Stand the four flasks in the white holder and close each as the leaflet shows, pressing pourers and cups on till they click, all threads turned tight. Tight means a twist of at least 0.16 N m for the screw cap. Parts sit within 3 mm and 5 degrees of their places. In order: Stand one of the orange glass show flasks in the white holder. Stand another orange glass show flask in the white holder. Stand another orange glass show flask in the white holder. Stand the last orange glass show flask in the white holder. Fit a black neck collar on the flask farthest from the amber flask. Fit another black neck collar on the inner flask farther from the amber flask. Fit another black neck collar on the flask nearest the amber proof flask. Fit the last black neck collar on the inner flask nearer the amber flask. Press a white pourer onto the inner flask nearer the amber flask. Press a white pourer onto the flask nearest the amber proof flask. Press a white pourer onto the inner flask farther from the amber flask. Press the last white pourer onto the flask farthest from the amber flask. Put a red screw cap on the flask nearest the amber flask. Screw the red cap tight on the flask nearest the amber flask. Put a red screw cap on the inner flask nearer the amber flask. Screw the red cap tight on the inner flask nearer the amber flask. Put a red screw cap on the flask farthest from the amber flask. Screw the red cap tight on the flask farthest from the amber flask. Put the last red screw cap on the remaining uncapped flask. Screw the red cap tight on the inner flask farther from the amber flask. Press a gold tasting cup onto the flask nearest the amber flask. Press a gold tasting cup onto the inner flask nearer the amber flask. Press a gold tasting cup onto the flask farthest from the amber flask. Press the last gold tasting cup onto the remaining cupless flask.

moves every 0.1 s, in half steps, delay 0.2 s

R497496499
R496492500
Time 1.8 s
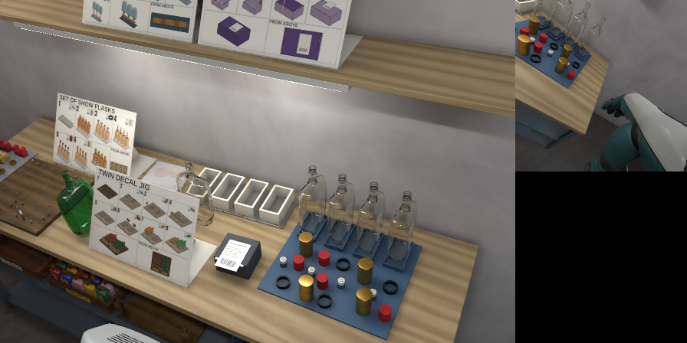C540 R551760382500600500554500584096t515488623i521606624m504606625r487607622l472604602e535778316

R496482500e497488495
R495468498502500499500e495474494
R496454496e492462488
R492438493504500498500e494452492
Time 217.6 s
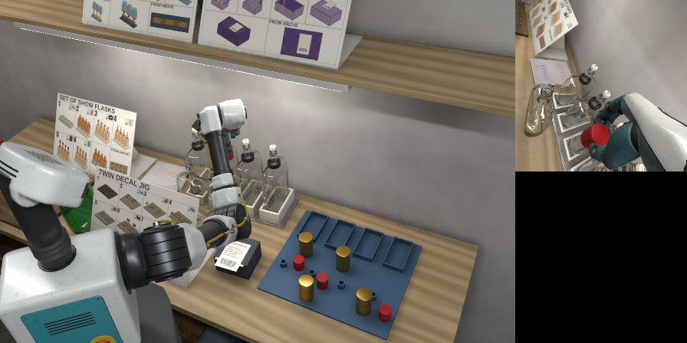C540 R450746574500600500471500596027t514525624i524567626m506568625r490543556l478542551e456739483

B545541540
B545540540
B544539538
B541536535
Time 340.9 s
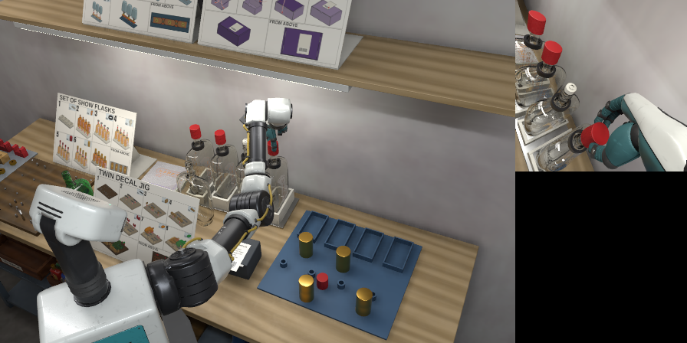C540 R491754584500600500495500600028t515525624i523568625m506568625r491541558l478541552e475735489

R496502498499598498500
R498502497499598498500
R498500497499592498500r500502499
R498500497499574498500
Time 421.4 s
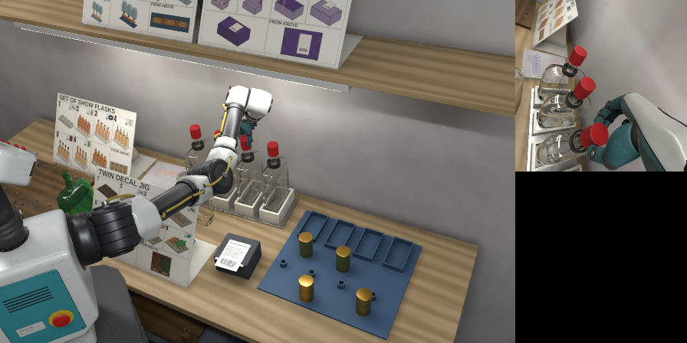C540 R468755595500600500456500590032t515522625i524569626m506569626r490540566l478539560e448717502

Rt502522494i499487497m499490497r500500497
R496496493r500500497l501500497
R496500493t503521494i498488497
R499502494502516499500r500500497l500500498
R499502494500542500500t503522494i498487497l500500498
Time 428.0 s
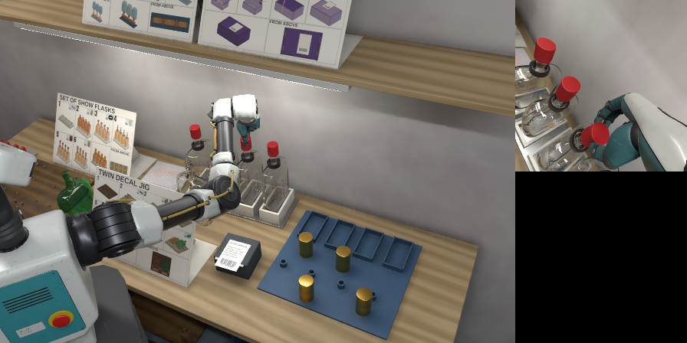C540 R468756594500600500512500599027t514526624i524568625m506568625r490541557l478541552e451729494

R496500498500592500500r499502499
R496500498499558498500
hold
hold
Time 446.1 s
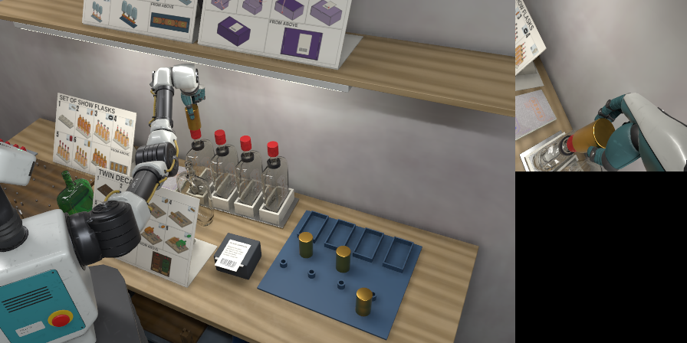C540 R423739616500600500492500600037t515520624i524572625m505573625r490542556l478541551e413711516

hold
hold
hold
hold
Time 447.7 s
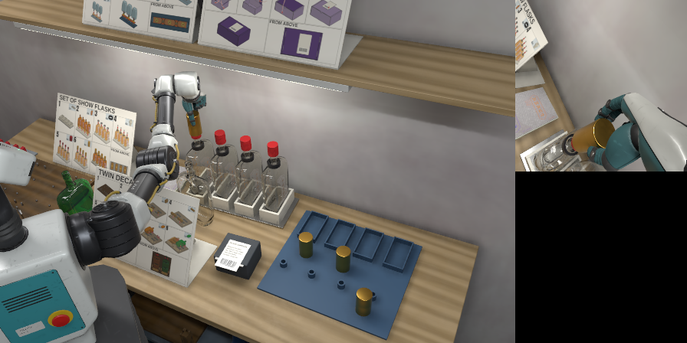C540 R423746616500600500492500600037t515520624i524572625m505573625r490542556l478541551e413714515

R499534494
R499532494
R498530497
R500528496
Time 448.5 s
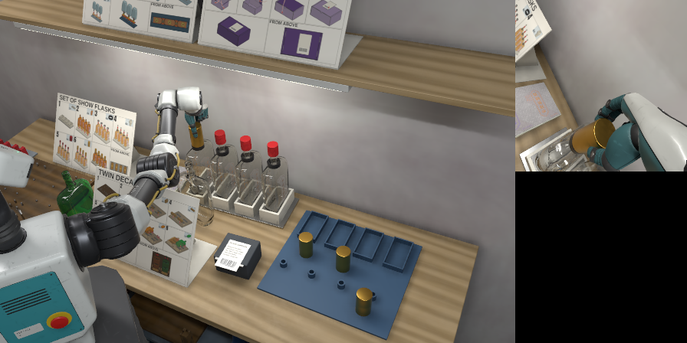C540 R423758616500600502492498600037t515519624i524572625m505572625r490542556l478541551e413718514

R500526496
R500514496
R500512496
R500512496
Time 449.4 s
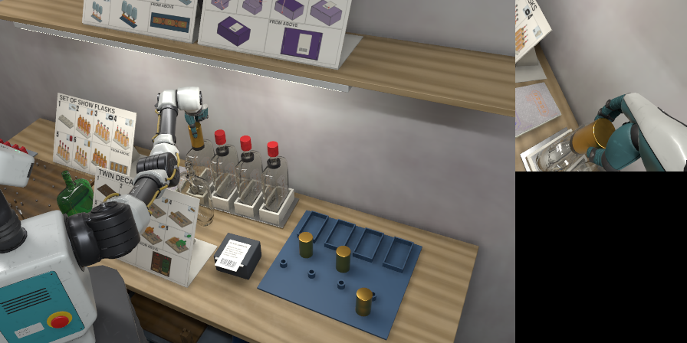C540 R423758616500600501492499600037t515519624i524571625m506571624r490543556l478541551e413718514

hold
hold
R499494494t503531491i498486497m500486495
R499496494t501511498i499495499m500495498
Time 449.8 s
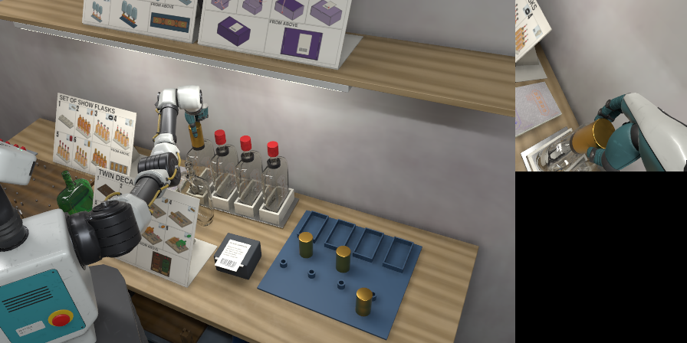C540 R423757617500600500492500600037t515519624i524571625m506572625r490543556l478541551e413719514

Rt500499500i500501500m500501500
R500496496t500497500i500503500m500503500
Rt500495500i500505500m500505500
Rt500490499i500512500m500511500r500498504l500499502
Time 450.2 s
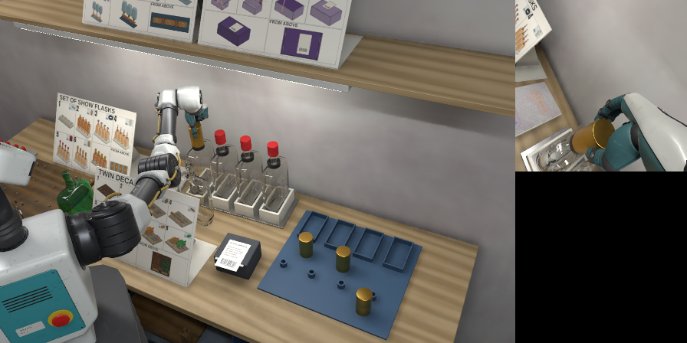C540 R423757616500600500492500600041t515517624i524573625m506573625r490543556l478541551e413719514

Rt500493500i500508500m500508500r500499504l501498505
Rt500497500r500498507l500499504
Rt500501500i499500500
R497486495t500502500m501500500r500500504l500500502
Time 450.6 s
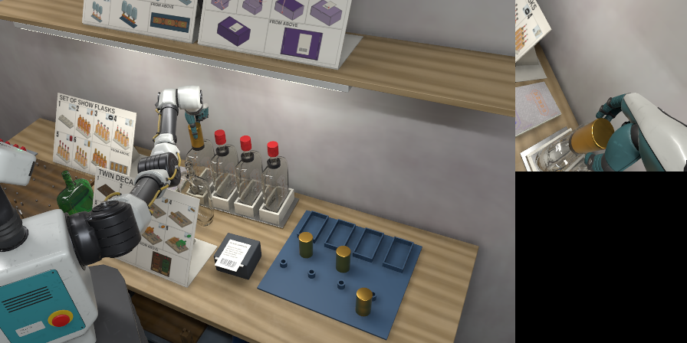C540 R423757616500600500492500600058t515509624i524582625m506582625r490541559l478540553e413718514

R497468495r500500502
R502444492500502500500r500500502
R511428484500508500500r500500502l500500502
R526436470500518500500
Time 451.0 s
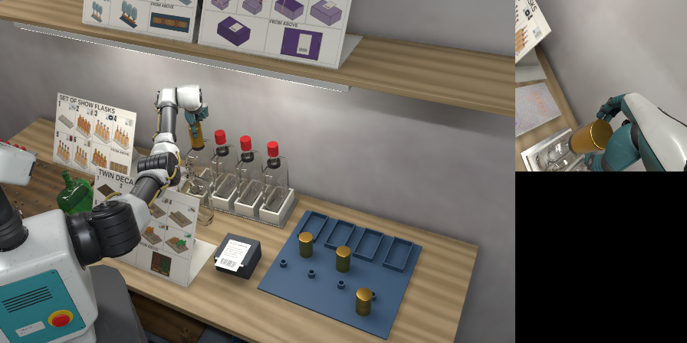C540 R423754616500600500492500600057t515510624i523582625m507583625r490541564l478540557e413717514

R541460452497528499500r500500501
R554486435497536499500l501500501
R557496428500538500500
R559504423500540500500l501499501
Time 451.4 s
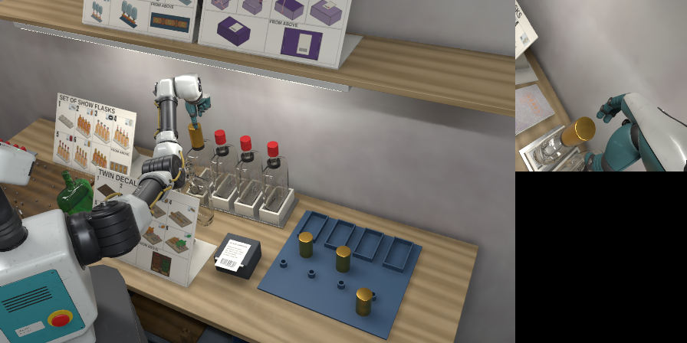C540 R428744612500600500503500600057t515510624i523582625m507583625r490541566l478540559e417721512

R557508424500540500500
R558514426497540499500
R561520426498540501500
R561524426500540500500
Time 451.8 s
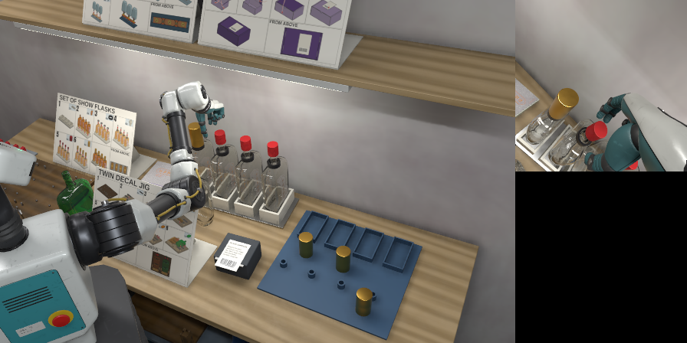C540 R440745598500600501530499595057t515510624i523582625m507583625r490540566l479539560e430734503

R562530425500540500500
R560532429498540501500
R562538432498540501500
R561540435498538501500
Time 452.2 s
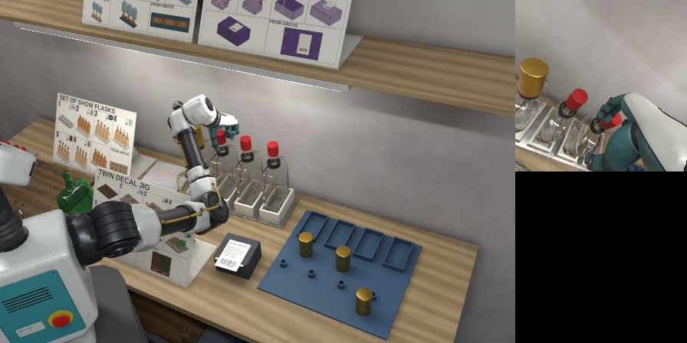C540 R452750583500600501555499584057t515510624i523582625m507583625r490540566l479539560e446739490

R564544436500538500500
R565546440500540500500
R564550443498540501500
R563552446498540501500
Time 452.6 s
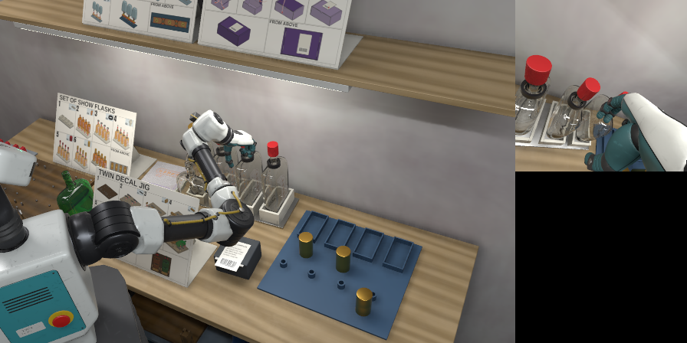C540 R465759570500600500576500566057t515510624i523582625m507583625r490540566l479539560e463734477

R565554445499540498500
R565556445499540498500
R568560443500540500500
R572562441500540500500
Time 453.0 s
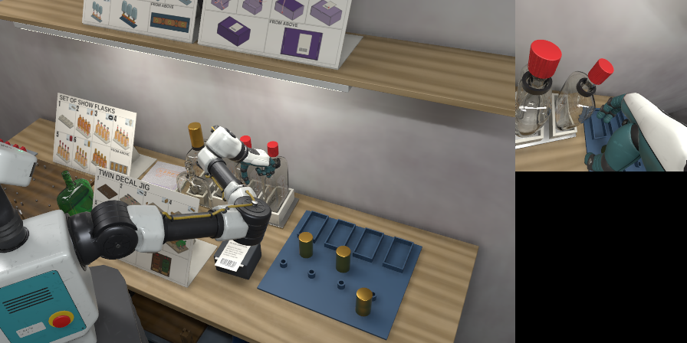C540 R478770559500600500591500542057t515510624i523582625m507583625r490540566l479539560e474723469

R571562439500538500500
R570562437500536500500
R570562435499536498500
R568560434497534499500
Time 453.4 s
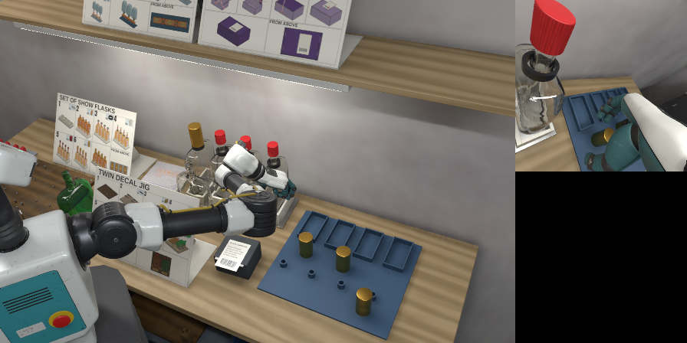C540 R493784548500600500599500516057t515510624i523582625m507583625r490540566l479539560e479714465

R563558434500532500500
R552546443500526500500
R537532457500520500500
R520516474500512500500
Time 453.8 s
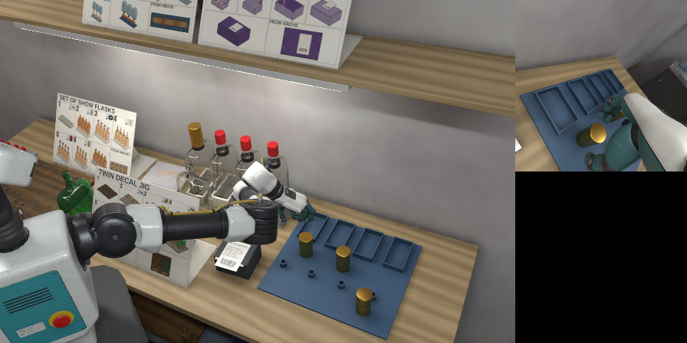C540 R507797536500600500600500492057t515510624i523582625m507583625r490540566l479539560e480718461

R509506488
R503500493501502497500
R500496496
hold
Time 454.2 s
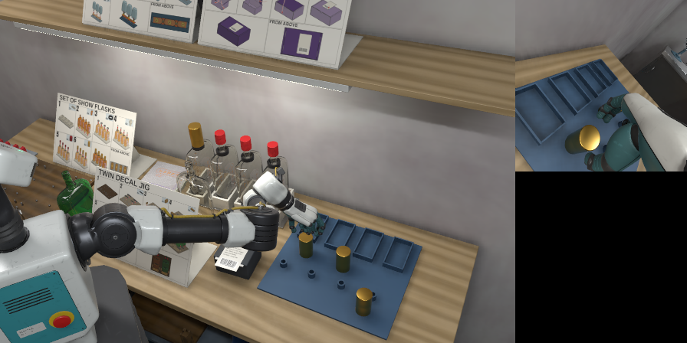C540 R513802530499600500598501483057t515510624i523582625m507583625r490540566l479539560e479721459

hold
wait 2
R497494499
R497494502
hold
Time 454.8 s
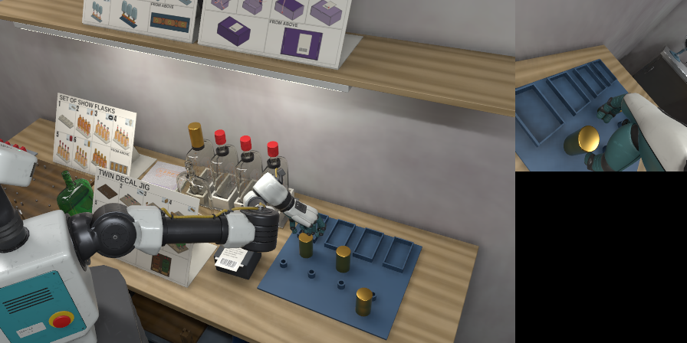C540 R513802530500600500598500482057t515510624i523582625m507583625r490540566l479539560e479721459

hold
hold
R497508499
R499524498
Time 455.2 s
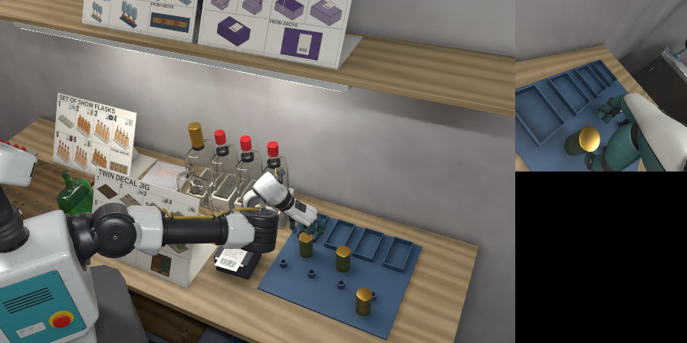C540 R513802530500600500598500482057t515510624i523582625m507583625r490540566l479539560e479722459

R498538497
R496542498500500500500
R496538498
R497528499
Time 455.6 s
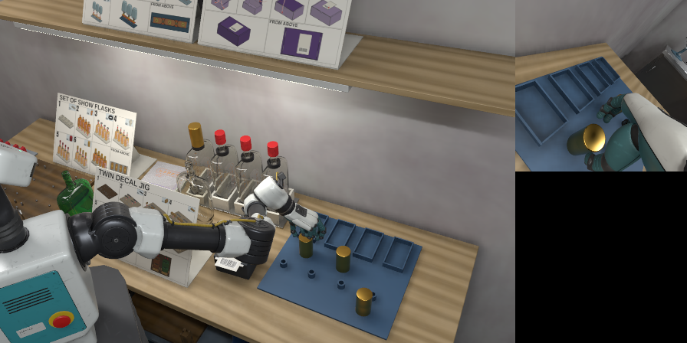C540 R513808530500600500598500482057t515510624i523582625m507583625r490540566l479539560e475730458

R497514499
hold
hold
hold
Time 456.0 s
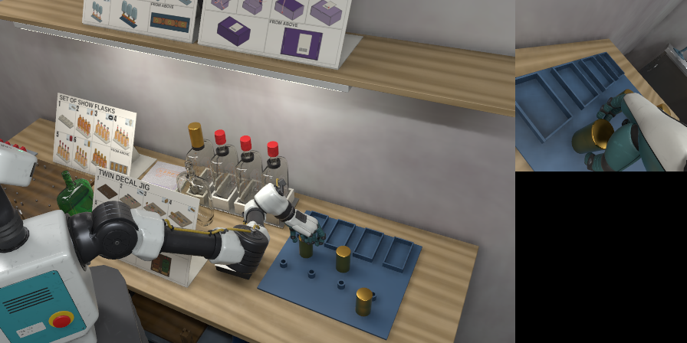C540 R513814530500600500598500482057t515510624i523582625m507583625r490540566l479539560e470738459

Rt500506500i500495500m500495500
R499498498
Ri500495500m500495500
Rt500504500i500495500m500495500
R497496499t500504500m500495500
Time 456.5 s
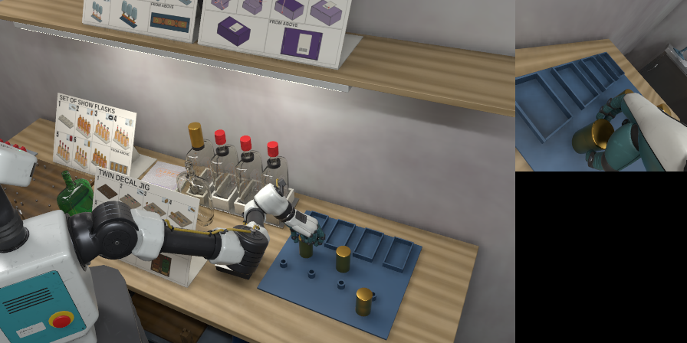C540 R513814530500600500598500482048t515515624i523578625m507579625r490540566l479539560e470738458

Rt500504500i500495500m500496500
Rt500499500i500501500m500496500
R497494499t501507499i500497499
R497478499t502523495i499490498m499491497r500500497l500500498
R496456500t503537488i498483496m499485494l501500497
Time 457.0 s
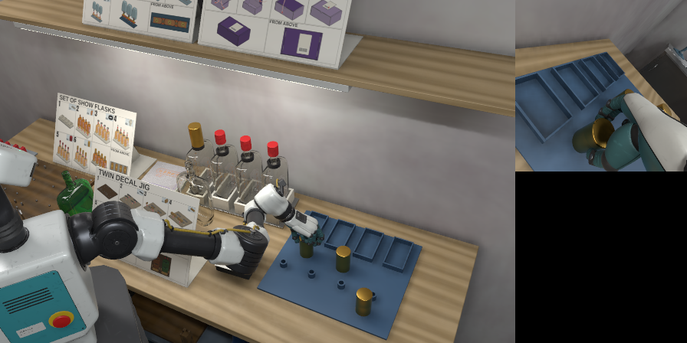C540 R513814530500600500598500482042t515517624i524574625m507574625r490540566l479539560e469738459

R486434511500498500500t503538487i498481495m499483493r500500497
R469422523500494500500t503538487i498479495m500481493r500500497l501501497
R450418541500490500500r500500497
R436420552497486499500r500500497l500500498
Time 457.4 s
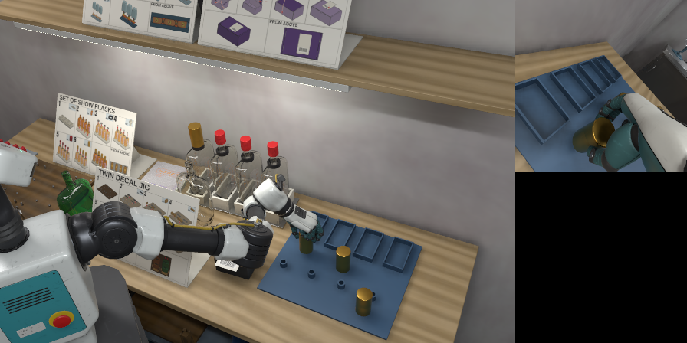C540 R512808531500600500598500483038t515521624i523574625m506573625r490540563l479539557e474731458

R430426558498484501500t504538486r500500497l500500498
R428428559500482500500
R430428558500480500500m499482494r500501497l500501498
R429428557500480500500
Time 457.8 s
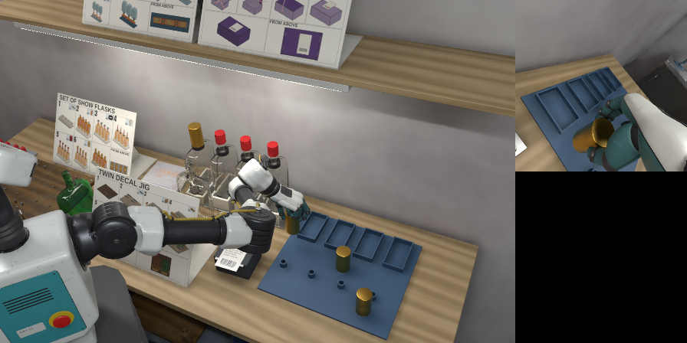C540 R501792541500600500600500491038t515520624i524573625m507572625r490540560l479539554e476725462

R429426557500478500500
R429428557500478500500r500501499l500501499
R430426558500476500500
R433426559500476500500
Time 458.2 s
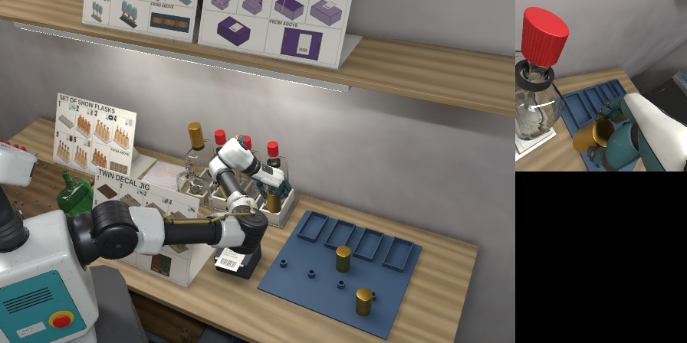C540 R487778552500600500600500505038t515520624i524573625m506573625r490541557l479540552e469732469

R435424560500474500500r499501499l500501499
R439424562500474500500
R442424563500472500500
R443424564500472500500
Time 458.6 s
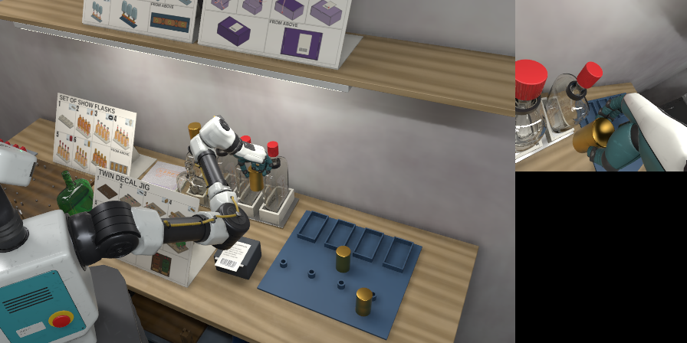C540 R472762566500600500597500524038t515520624i524573625m506573625r490542556l478542551e452740485

R444424571502472499500
R448428573502472499500
R450434579500470500500
R453440582500470500500
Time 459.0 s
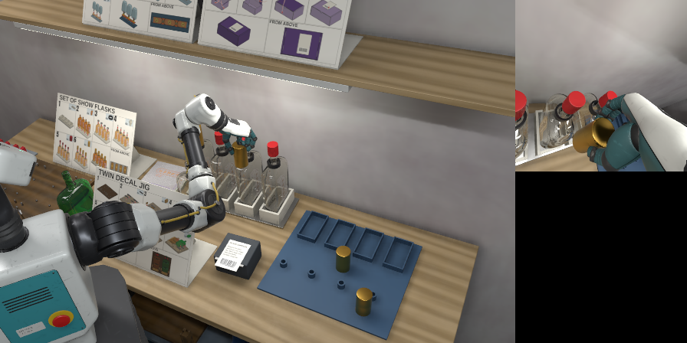C540 R463749578500600499591500540038t515520624i524573625m506573625r490542556l478542551e439738496

R453450584502472499500
R458462581502474499500
R465478563502480499500
R477488539503486501500
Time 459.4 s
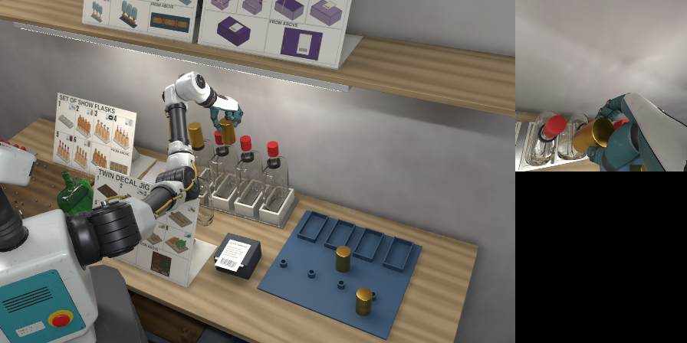C540 R452737597500600499580501560038t515520624i524573625m506573625r490542556l478542551e420721512

R488496519503492501500
R495496508
hold
R499498498502500499500
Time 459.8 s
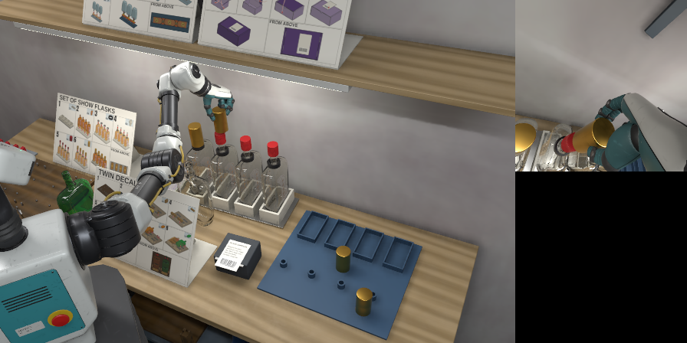C540 R448735605500600499574501567038t515520624i524573625m506573625r490542556l478542551e416715515

hold
R498496497
hold
hold
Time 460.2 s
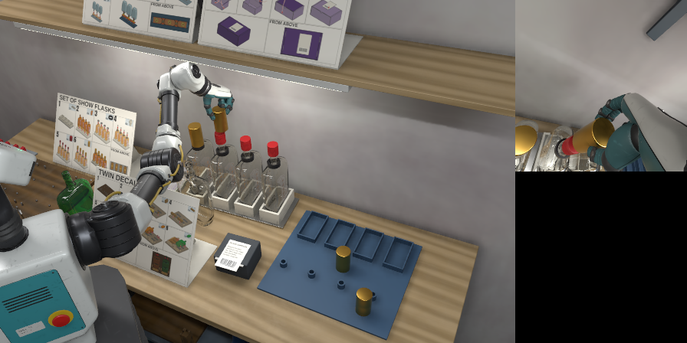C540 R448735606500600500574500567038t515520624i524573625m506573625r490542556l478542551e415715515

hold
R500496493
hold
hold
hold
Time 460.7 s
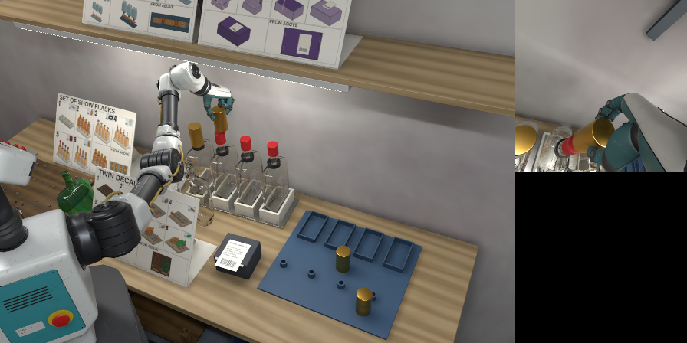C540 R448735606500600500574500567038t515520624i524573625m506573625r490542556l478542551e416715515

R491504496
R484510496
R484516496
R492516495
R498516497
